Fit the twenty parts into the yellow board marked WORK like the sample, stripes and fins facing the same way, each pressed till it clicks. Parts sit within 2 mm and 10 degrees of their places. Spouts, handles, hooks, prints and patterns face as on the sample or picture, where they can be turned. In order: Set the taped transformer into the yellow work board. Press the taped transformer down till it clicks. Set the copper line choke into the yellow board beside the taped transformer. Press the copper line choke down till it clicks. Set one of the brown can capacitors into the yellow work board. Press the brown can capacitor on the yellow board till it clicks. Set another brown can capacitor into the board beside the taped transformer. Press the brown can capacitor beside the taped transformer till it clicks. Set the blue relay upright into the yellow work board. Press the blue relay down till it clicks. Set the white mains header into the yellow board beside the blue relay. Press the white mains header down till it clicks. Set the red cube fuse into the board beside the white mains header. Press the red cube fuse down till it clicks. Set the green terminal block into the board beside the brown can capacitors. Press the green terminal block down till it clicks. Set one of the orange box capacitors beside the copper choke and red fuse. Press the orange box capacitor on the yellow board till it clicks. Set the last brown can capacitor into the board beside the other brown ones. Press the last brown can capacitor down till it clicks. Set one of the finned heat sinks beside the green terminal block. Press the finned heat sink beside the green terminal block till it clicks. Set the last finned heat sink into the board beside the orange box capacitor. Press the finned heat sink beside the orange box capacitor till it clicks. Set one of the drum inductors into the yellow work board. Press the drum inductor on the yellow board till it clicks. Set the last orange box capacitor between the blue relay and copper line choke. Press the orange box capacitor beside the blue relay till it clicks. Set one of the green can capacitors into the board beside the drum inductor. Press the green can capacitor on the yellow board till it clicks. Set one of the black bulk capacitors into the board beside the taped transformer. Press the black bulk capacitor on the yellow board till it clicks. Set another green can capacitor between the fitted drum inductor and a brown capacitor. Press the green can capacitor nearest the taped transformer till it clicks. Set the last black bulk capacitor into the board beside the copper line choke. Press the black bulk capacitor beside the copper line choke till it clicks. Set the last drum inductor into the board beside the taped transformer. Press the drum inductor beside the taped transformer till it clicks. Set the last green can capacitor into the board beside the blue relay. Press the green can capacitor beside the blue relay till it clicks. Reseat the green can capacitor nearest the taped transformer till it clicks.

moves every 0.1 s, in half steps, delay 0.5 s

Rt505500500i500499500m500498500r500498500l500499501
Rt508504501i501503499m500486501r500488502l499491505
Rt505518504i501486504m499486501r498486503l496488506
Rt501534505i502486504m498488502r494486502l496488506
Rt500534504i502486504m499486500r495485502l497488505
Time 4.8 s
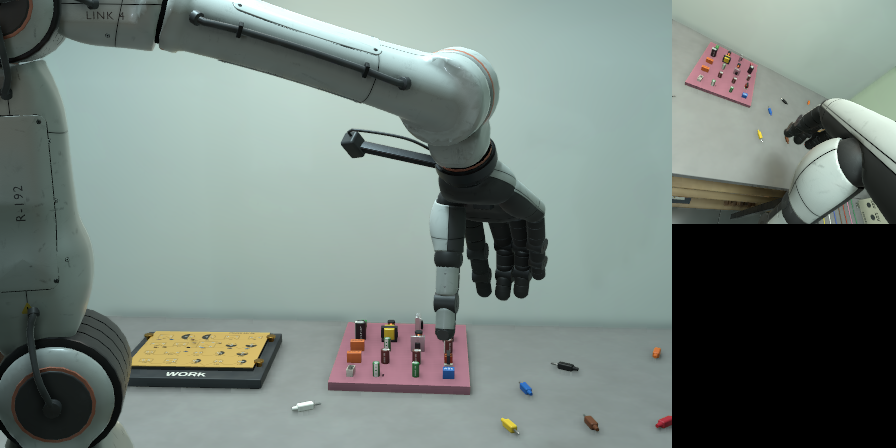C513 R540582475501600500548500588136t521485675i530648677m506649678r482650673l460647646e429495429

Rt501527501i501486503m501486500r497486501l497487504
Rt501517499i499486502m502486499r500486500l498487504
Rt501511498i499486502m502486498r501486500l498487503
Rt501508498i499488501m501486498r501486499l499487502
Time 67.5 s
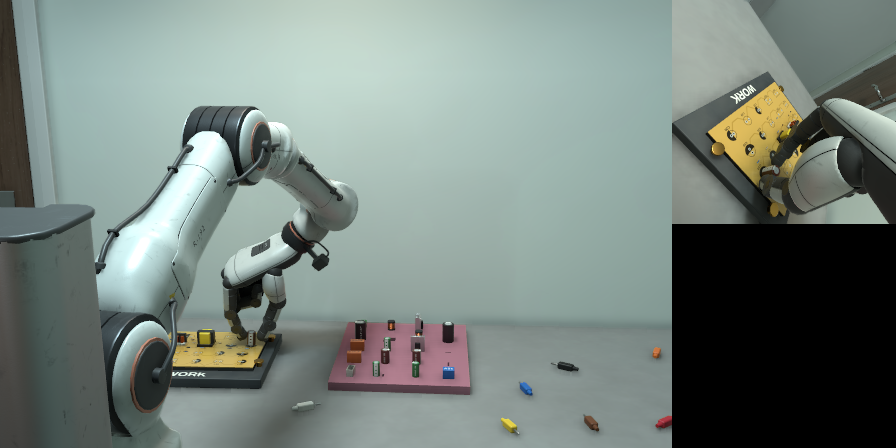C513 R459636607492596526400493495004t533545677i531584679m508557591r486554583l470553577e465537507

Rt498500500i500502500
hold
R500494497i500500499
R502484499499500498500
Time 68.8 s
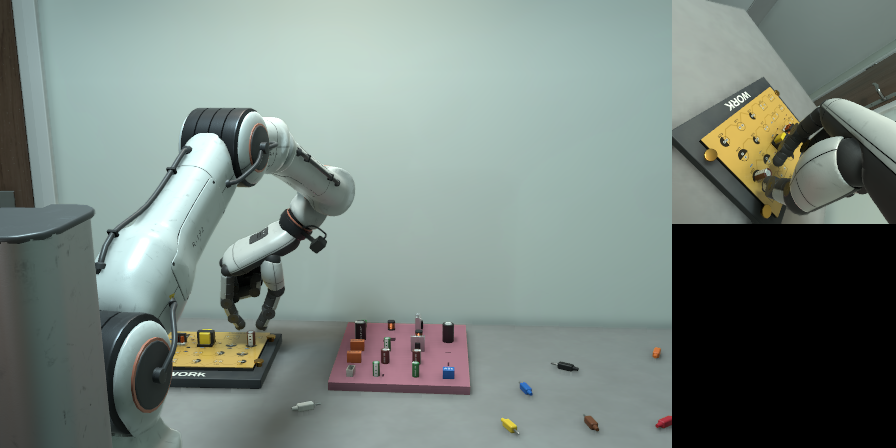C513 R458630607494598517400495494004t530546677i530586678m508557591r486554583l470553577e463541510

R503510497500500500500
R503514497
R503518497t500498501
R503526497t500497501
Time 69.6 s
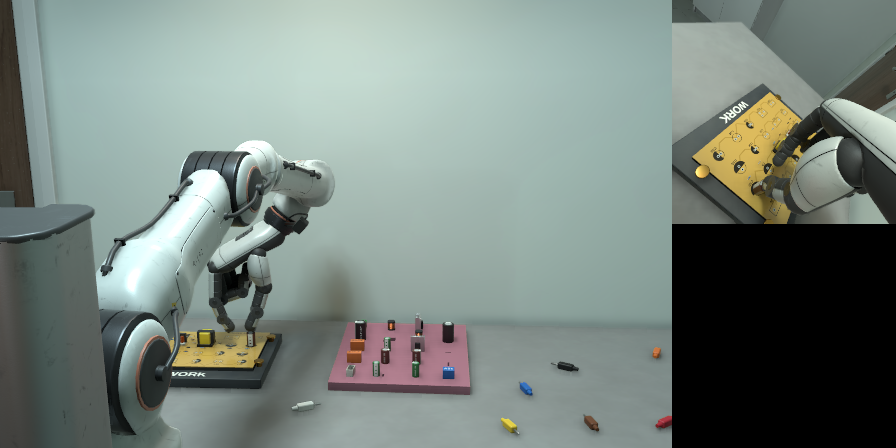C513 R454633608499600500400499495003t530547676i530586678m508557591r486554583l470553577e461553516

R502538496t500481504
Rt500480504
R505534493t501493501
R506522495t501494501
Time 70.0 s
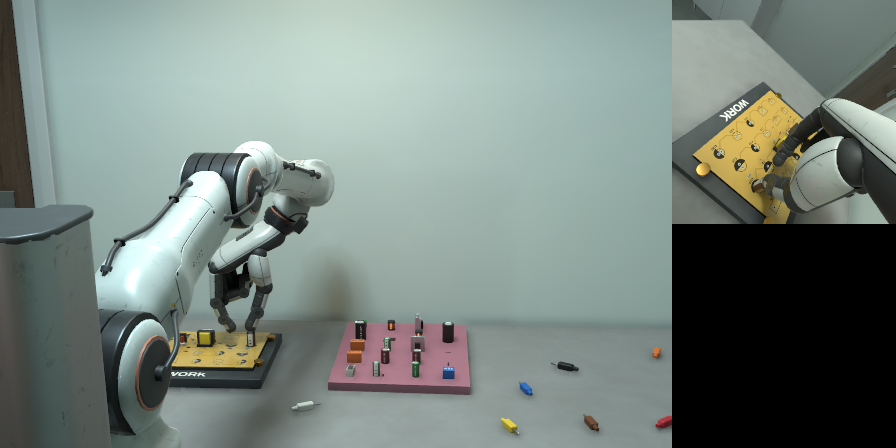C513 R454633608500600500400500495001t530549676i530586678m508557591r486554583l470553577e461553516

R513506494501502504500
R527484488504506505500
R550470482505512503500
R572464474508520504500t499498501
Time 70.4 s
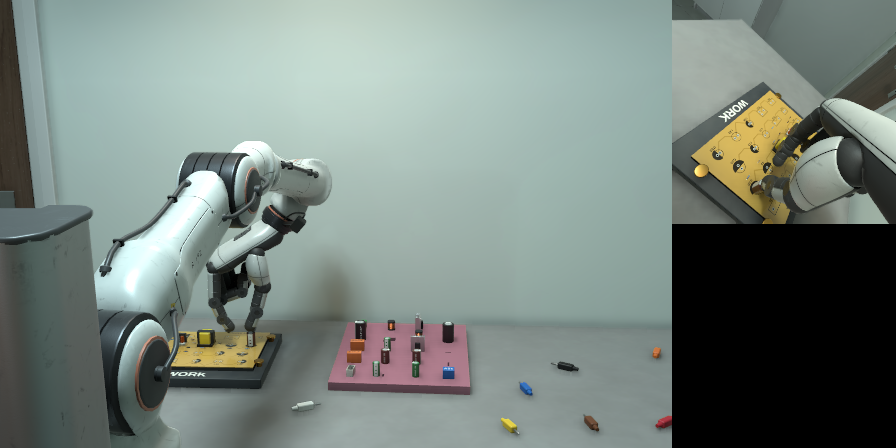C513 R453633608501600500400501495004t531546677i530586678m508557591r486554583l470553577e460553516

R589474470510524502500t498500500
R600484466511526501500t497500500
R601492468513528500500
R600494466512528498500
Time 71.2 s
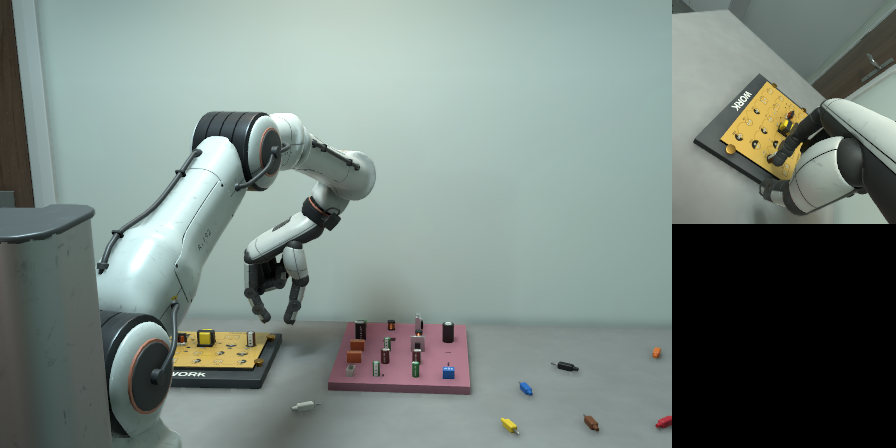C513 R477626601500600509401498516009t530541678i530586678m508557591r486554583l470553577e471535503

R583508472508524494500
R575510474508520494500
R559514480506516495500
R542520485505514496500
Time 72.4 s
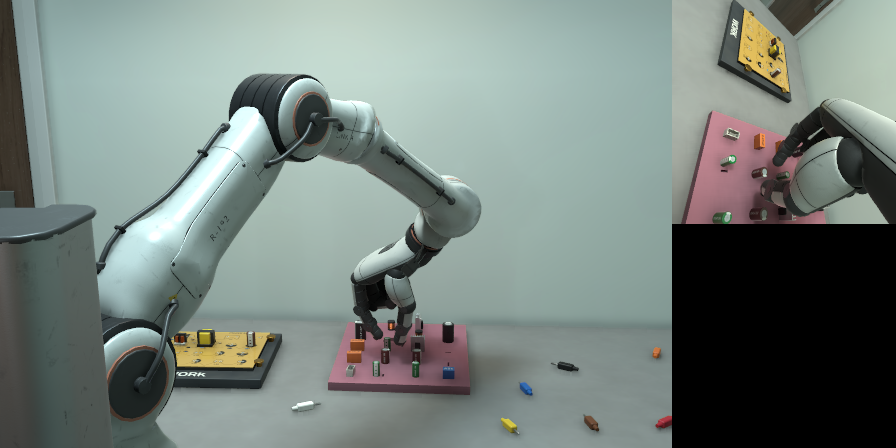C513 R523633588513597523418497557009t529541678i530586678m508557591r486554583l470553577e484527488

hold
hold
R497498500
hold
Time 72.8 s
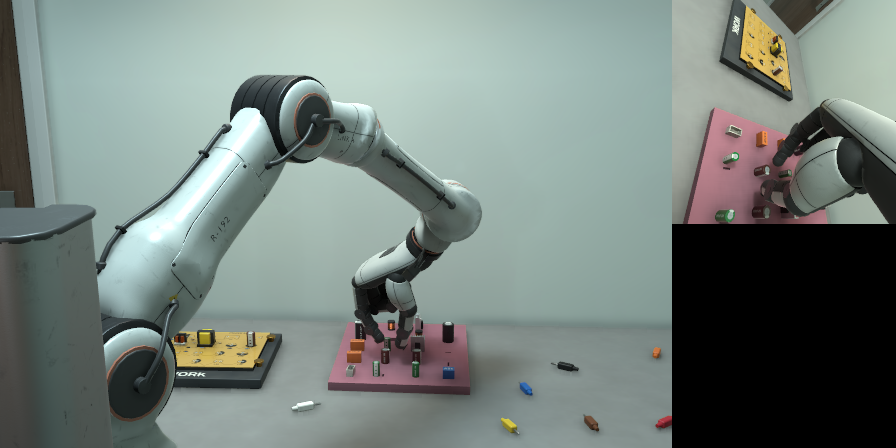C513 R524633588513596523418497557009t529541678i530586678m508557591r486554583l470553577e484527487

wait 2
R494504500500502500500
R490512503499504498500
R493522504
R496528501
R500524497
R497514497
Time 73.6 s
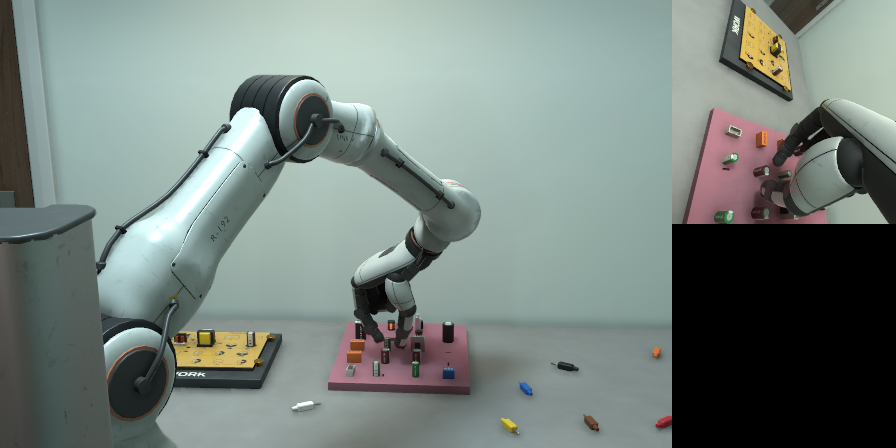C513 R523633588513596523418497557009t529541678i530586678m508557591r486554583l470553577e484527488

hold
R499500498
hold
hold
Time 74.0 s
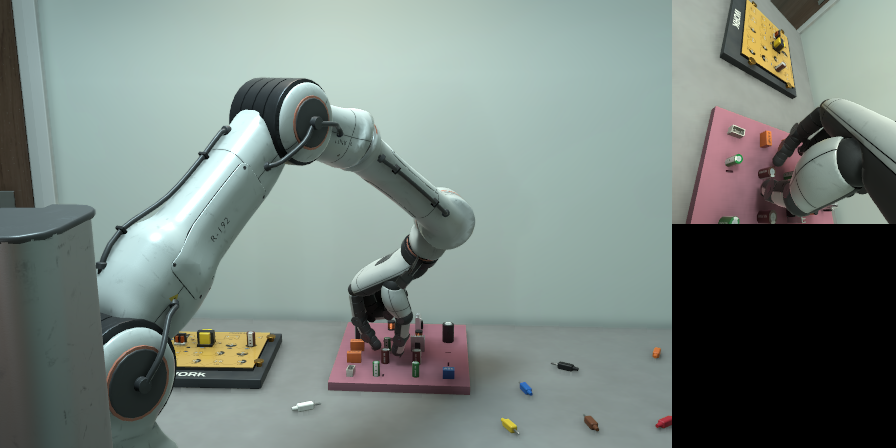C513 R522639589514596522419498559009t529541678i530586678m508557591r486554583l470553577e484528489

Rt498503500i500498500
Rt499506500
Rt500507499i501498500
Ri500497500
Rt501503499
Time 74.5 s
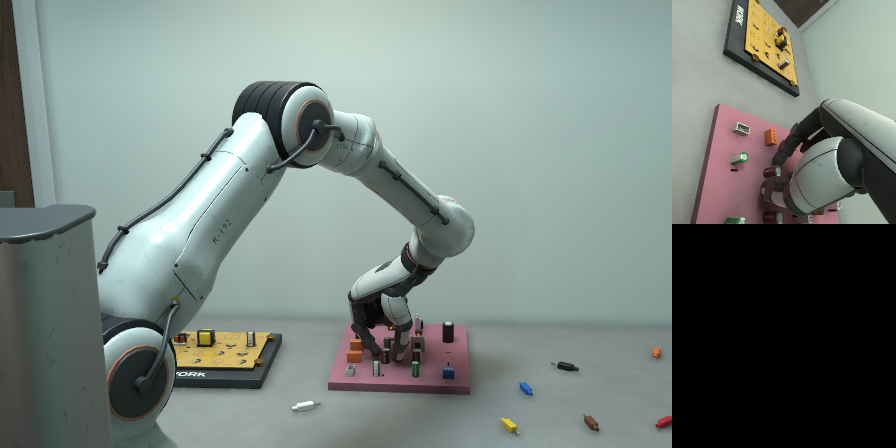C513 R522640589514596523419498558009t529541678i530586678m508557591r486554583l470553577e485529489

Rt501502500i500496500
Rt501504500i500495499
Rt501505499i500495498
Rt502506498
Rt501505499
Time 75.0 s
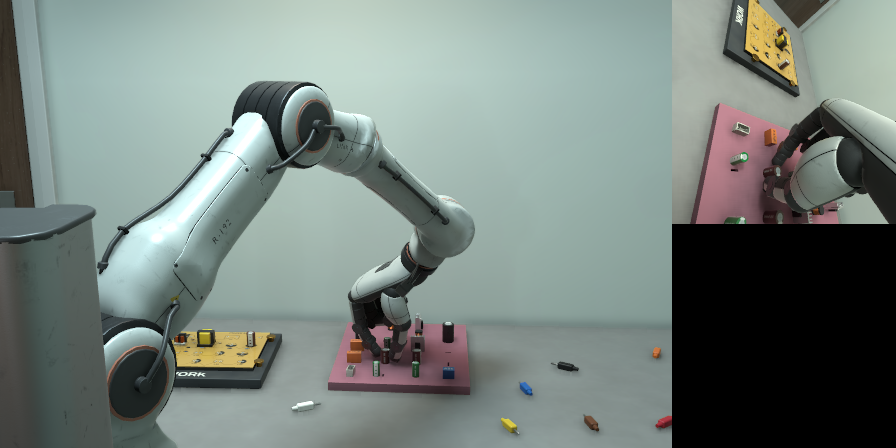C513 R522640589514596523419498558001t528548677i530583678m508557591r486554583l470553577e485529489

Rt501505499
Rt501505499
hold
R499496498
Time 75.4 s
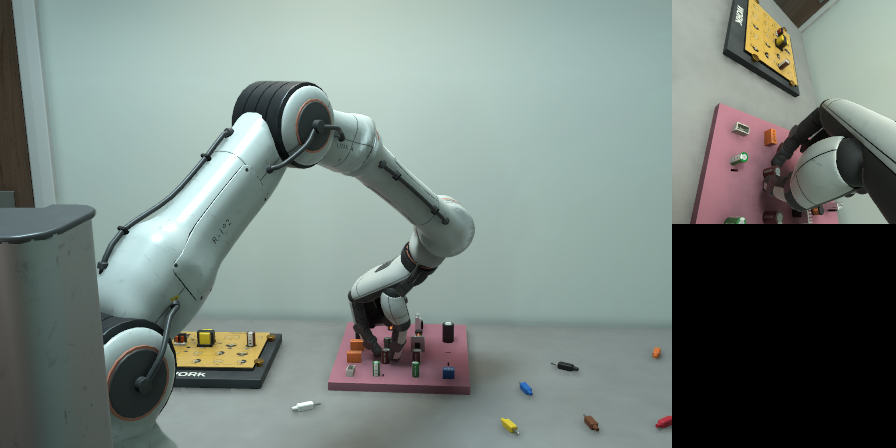C513 R522640589514596523419498558000t529548678i531582678m508557591r486554583l470553577e485529489

R499488498
R499480498
R499474498
R499476498
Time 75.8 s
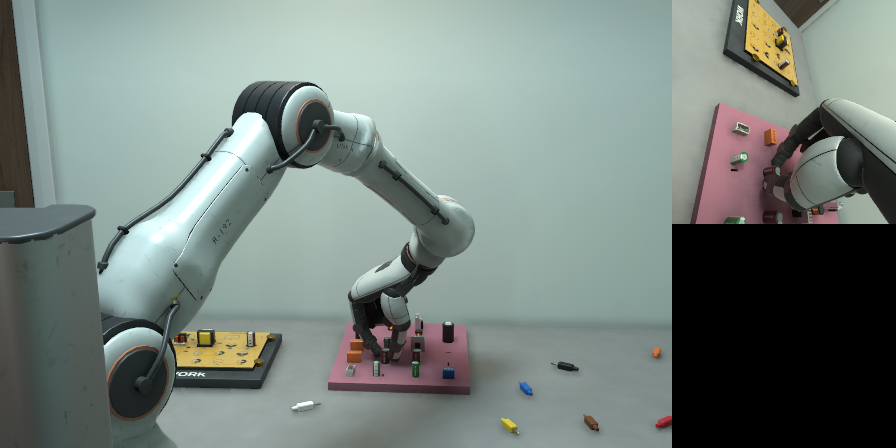C513 R522640589514596523419498558000t529548678i531582678m508557591r486554583l470553577e485529489

R499484498
hold
hold
hold
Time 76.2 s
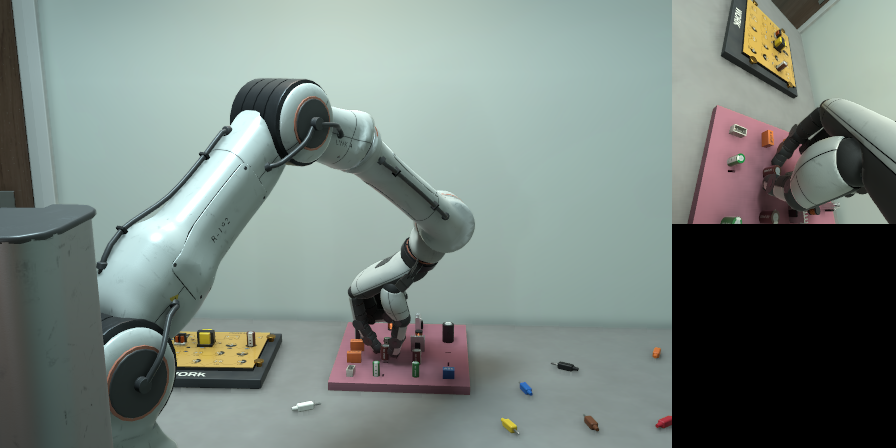C513 R522637589514596523419498558000t529548678i531582678m508557591r486554583l470553577e484527488

hold
hold
hold
hold
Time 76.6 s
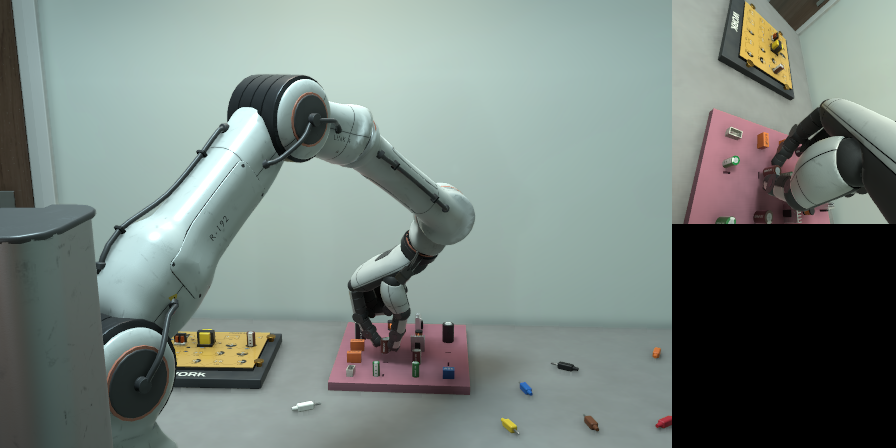C513 R522635589514596523419498558000t529548678i531582678m508557591r486554583l470553577e484527488

R496486498500502500500
R488472502500508500500
R467462507500520500500
R441464513500532500500
R417470520499546498500
R406476522499554498500
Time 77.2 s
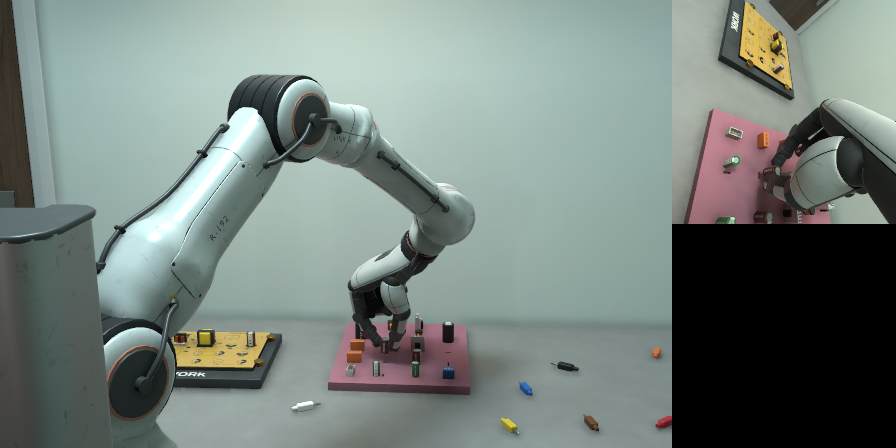C513 R522635589514596523419498559000t529548678i531582678m508557591r486554583l470553577e483526488

R413484518499550498500
R425490516499544498500
R435492516499540498500
R443492513500534500500
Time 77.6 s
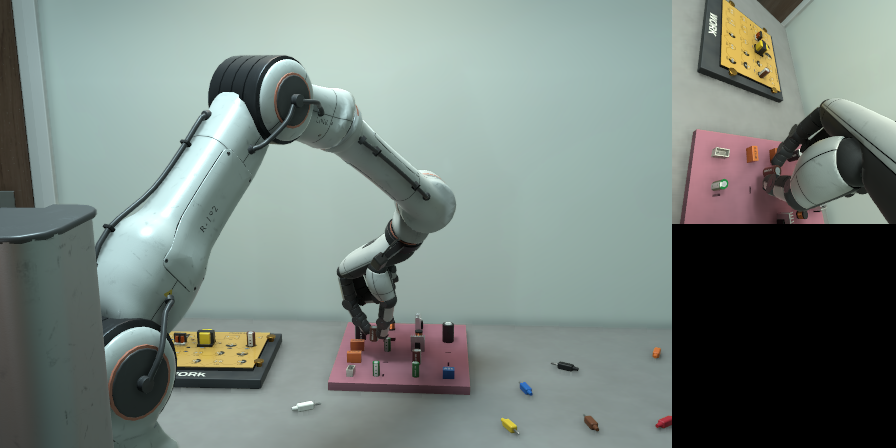C513 R513628591518597519432498573000t529548678i531582678m508557591r486554583l470553577e473516483

R451494510502528499500
R458496509502524499500
R465494508500520500500
R470494507500518500500
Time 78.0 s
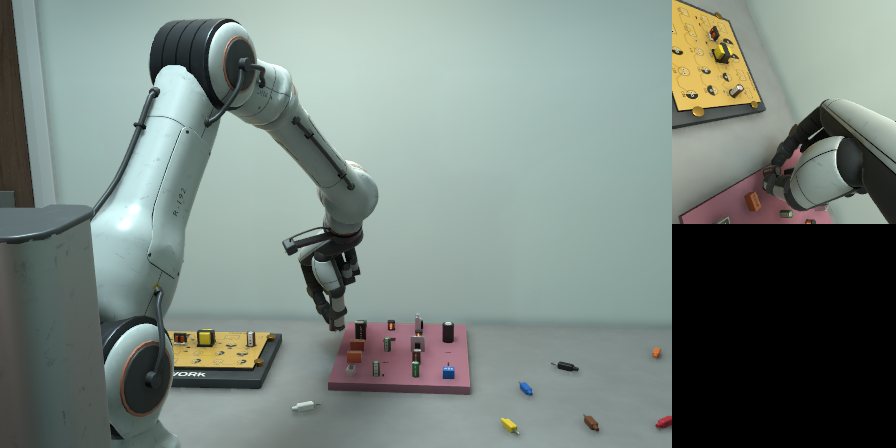C513 R496626595523597510463500593000t530548678i531582678m508557591r486554583l470553577e459509480

R471496506500518500500
R468498506500518500500
R468498506500518500500
R470498507500518500500
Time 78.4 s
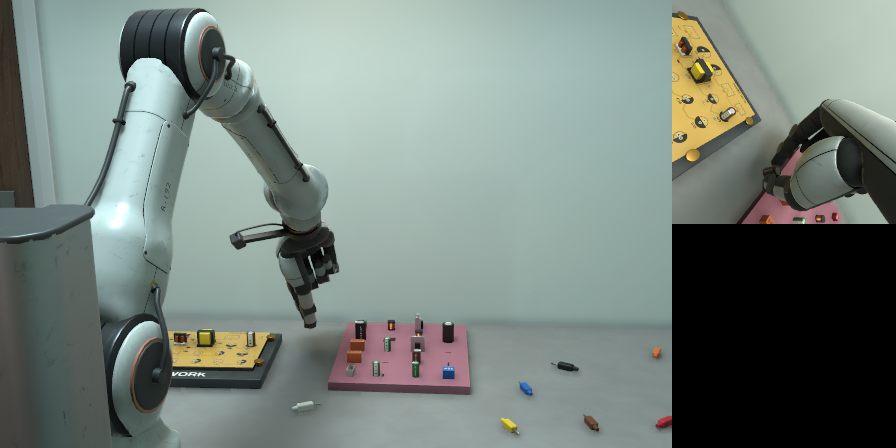C513 R486625597525597505483499598000t530548678i531582678m508557591r486554583l470553577e453507479

R467496507500522500500
R460498508498526501500
R448498512497532500500
R434500518499542498500
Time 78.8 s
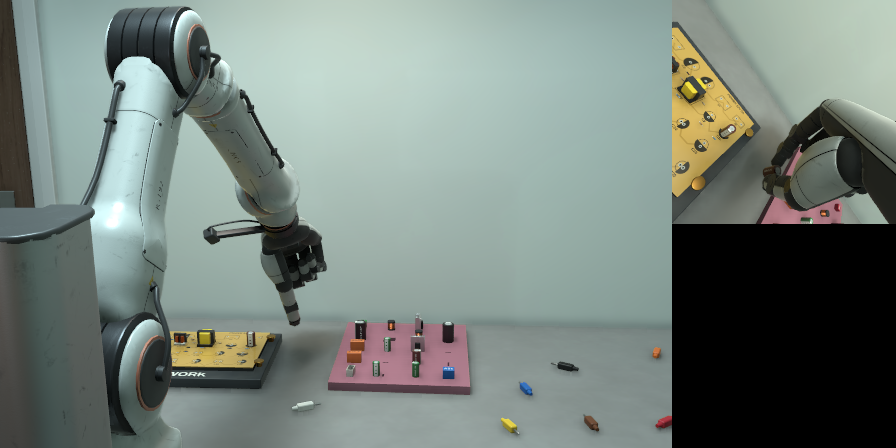C513 R480624599525597501496499600000t530548678i531582678m508557591r486554583l470553577e449507479

R424502522502548499500
R425510519502548499500
R430520517500544500500
R454534510497528500500
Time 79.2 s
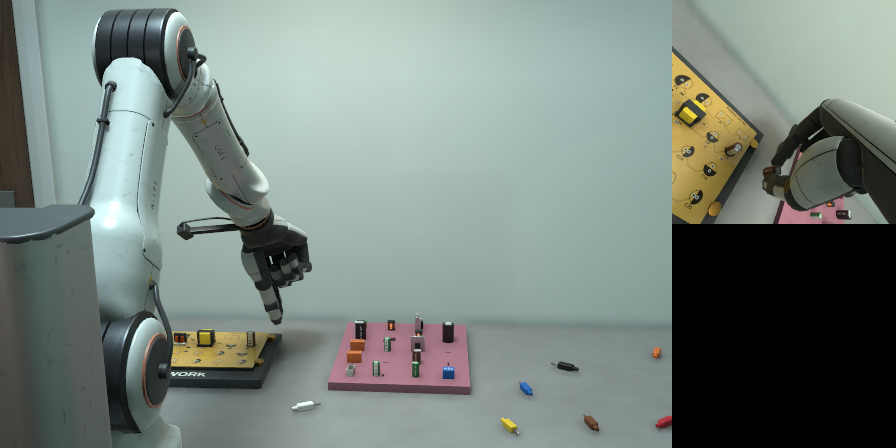C513 R471624600523597496514501599000t530548678i531582678m508557591r486554583l470553577e444508482

R480540504497514500500
R496534498
R499522498
R500512497
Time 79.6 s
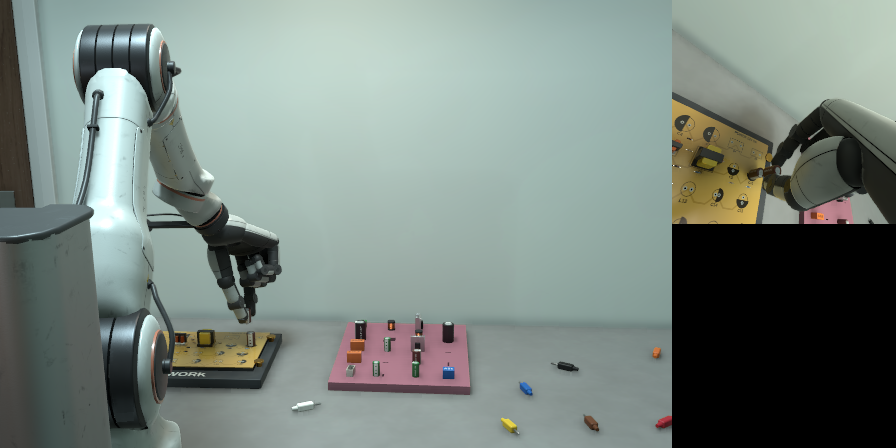C513 R455626605520597489547500588000t530548678i531582678m508557591r486554583l470553577e435514491

hold
hold
hold
hold
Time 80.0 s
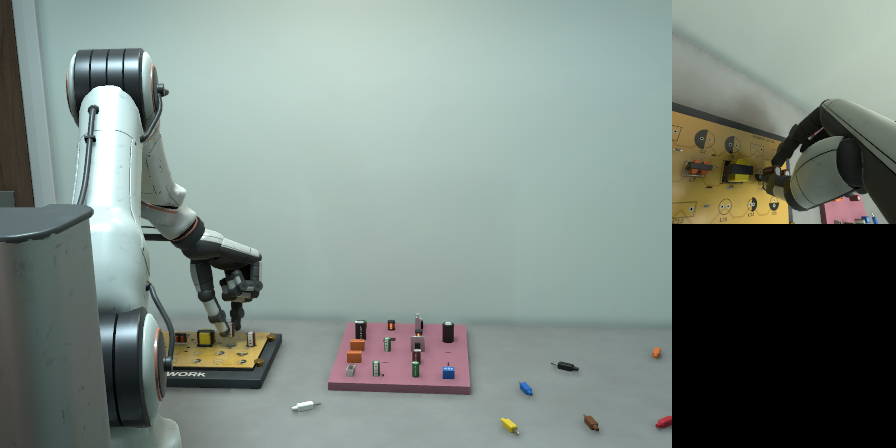C513 R450634606519597486556501583000t530548678i531582678m508557591r486554583l470553577e433518496

hold
R503496497
R504496499
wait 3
R500500497503500500500
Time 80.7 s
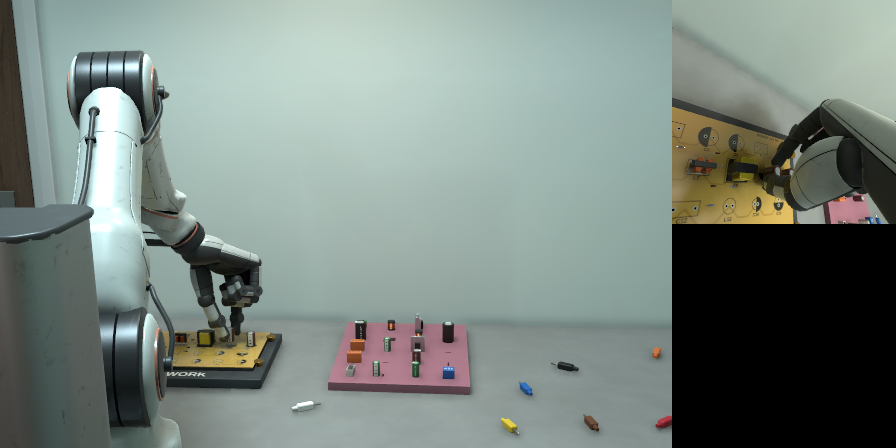C513 R450635606519597486556501583000t530548678i531582678m508557591r486554583l470553577e433519496

R500504497
R500504497502498499500
R500504497
R500502497
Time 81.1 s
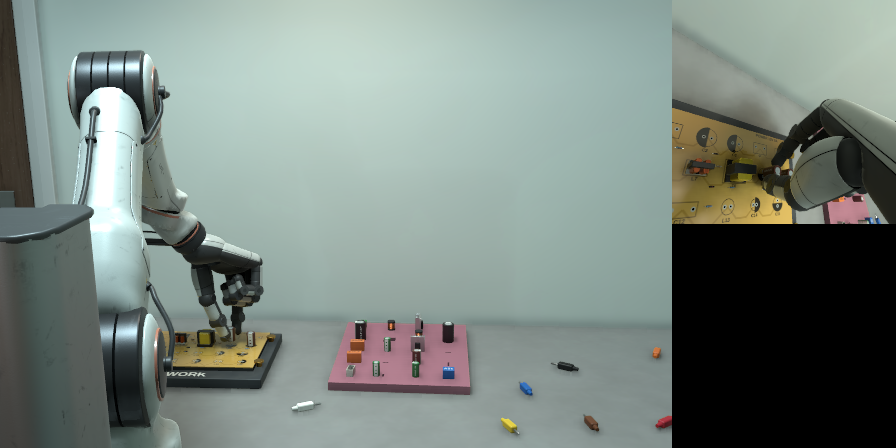C513 R451635606519597486556501583000t530548678i531582678m508557591r486554583l470553577e433519496

R502502499
R502502499
hold
hold
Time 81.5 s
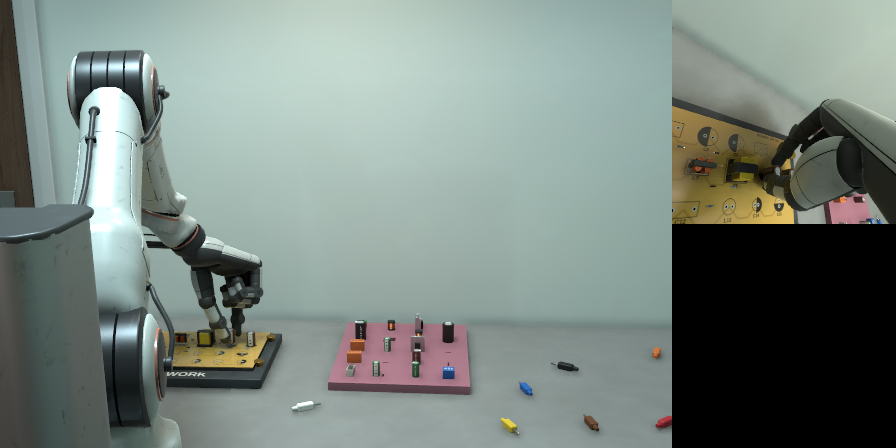C513 R451636606520597487555500584000t530548678i531582678m508557591r486554583l470553577e433519496

hold
Rt505497499i500502500
Rt506498499i499502500
Rt506498499i499502500
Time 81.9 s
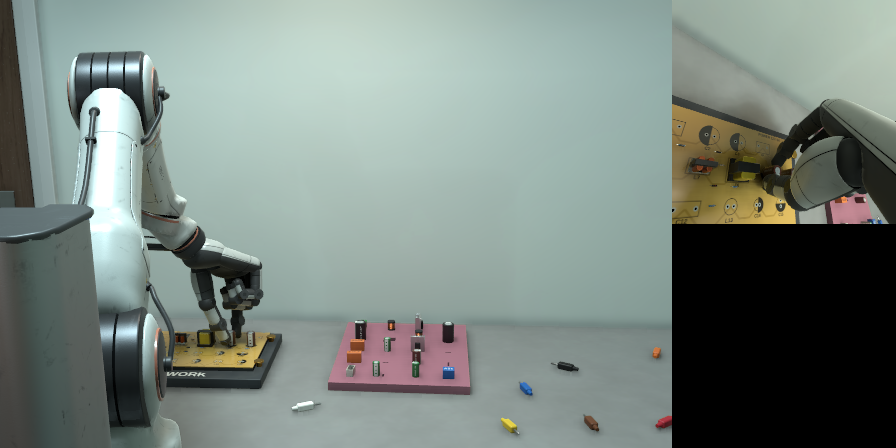C513 R451637606520597487555500584000t530548678i531582678m508557591r486554583l470553577e433519496

Rt501495500i500502500
Rt497495501i500502500
Rt495497500i500503500
Rt495500500i500503500
Rt497501500
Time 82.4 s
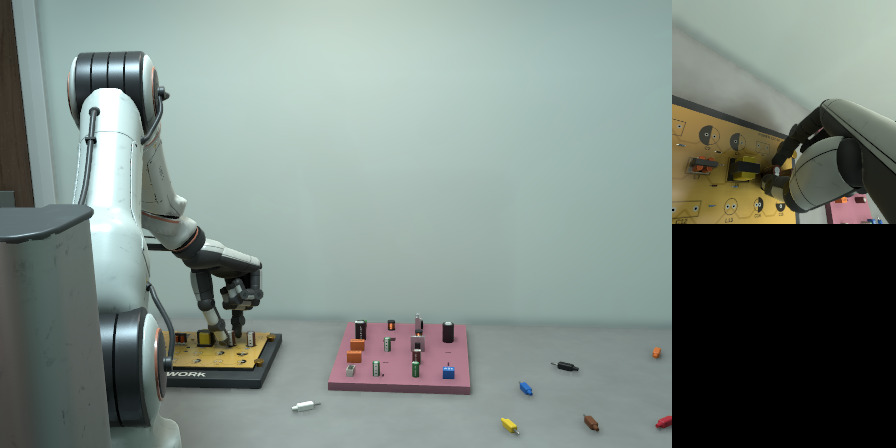C513 R451637606520597487555500584003t534547677i530584678m508557591r486554583l470553577e433519496

hold
hold
R500488497501500502500t500501500
R503476497503500503500
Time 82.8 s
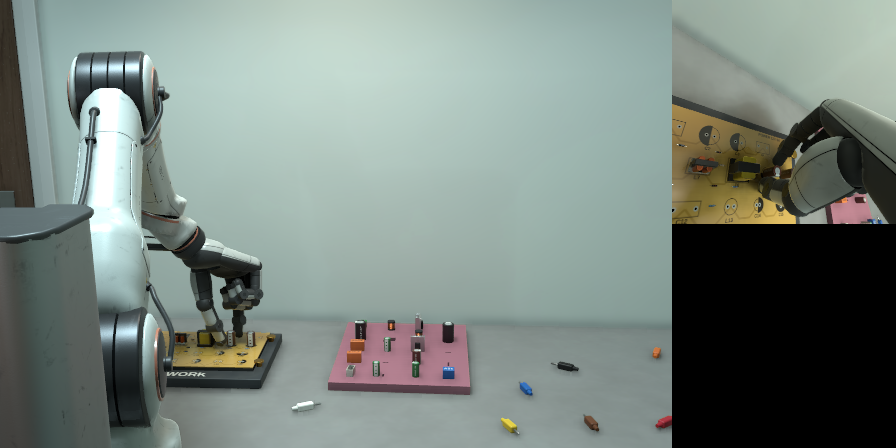C513 R451637606520597487555500584008t532542677i530586678m508557591r486554583l470553577e433519496

R506470498505500506500
R507472499508500509500
R511480504512500514500
R516488510515500518500
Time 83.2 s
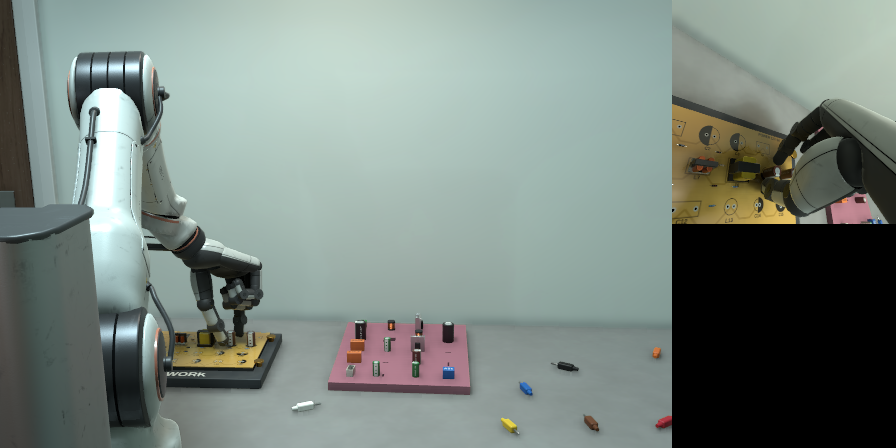C513 R451636606520597487555500584008t530543677i530588678m508557591r486554583l470553577e433518495

R519496513517500520500
R519502513514500517500
R512504508509500511500
R506506500
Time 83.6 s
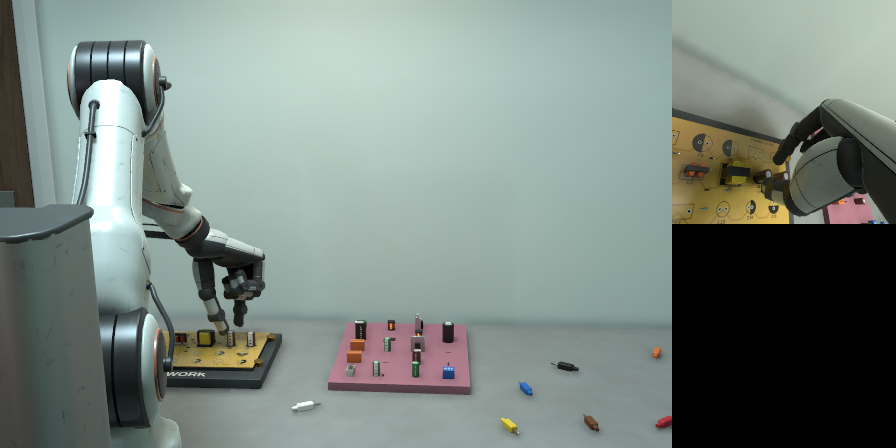C513 R451631607513599493555499584008t530544677i530588678m508557591r486554583l470553577e435515491

R502510496
R502514496
R503518495
R502524493t499499500
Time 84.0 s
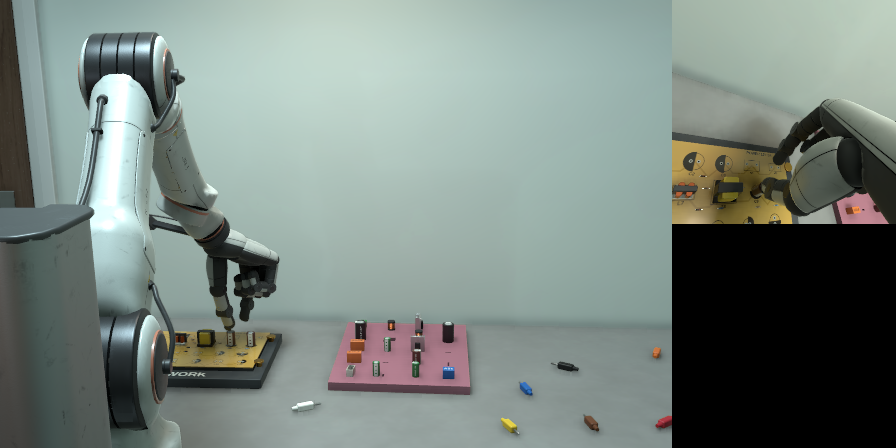C513 R454631610501600502555497584008t530544677i530588678m508557591r486554583l470553577e439513490

R504532492
R505538493t499497501
R506540492t501495502
Rt501493503
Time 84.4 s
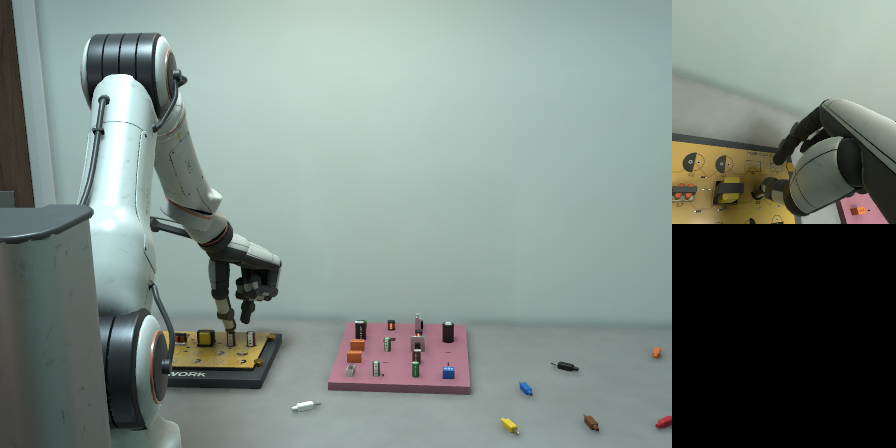C513 R454632610500600503555497584007t530544677i530588678m508557591r486554583l470553577e440514490

Rt501491504
Rt500488504
R505538493t500496502
R505528493t502498500
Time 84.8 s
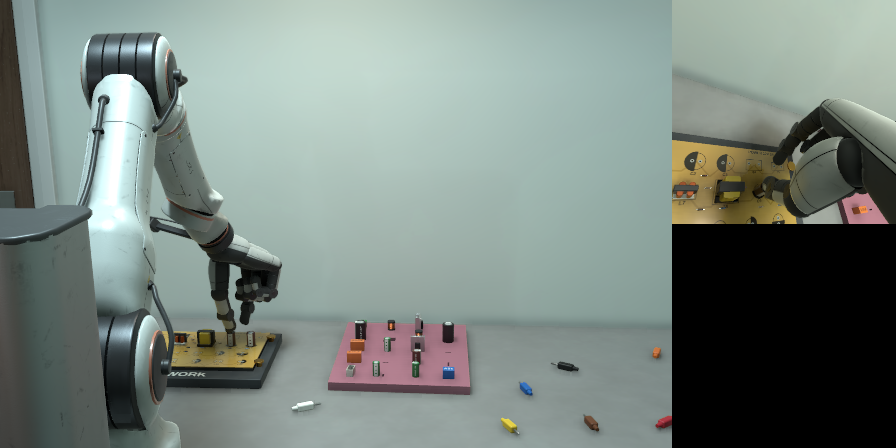C513 R454633610499600503555498584005t530546676i530588678m508557591r486554583l470553577e440514491

R506514492
R522494486500508494500
R543476480499516493500
R566466470499524493500
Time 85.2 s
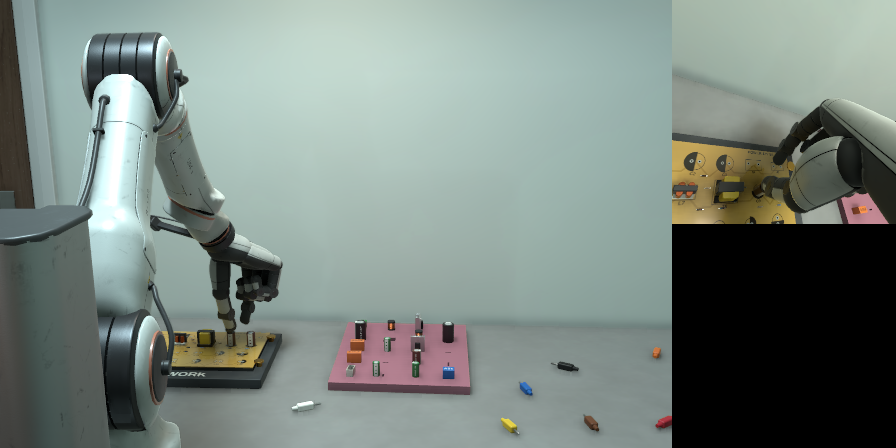C513 R454632610499600503555498584005t530546678i530588678m508557591r486554583l470553577e440514490

R584470461496530493500t498499501
R596484456492534494500t497499500
R601492455492536494500
R602496456492536494500
